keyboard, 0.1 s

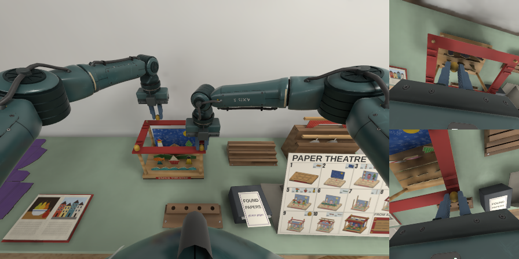R 27 419 380, 0 100 1, 100 0 1, 19. L -158 373 512, 0 100 1, 100 0 1, 19. Base. Head 0 41. Camera 627, 0 66 75, 100 0 0

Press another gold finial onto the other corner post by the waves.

R> d1 f2 x19 L> x19
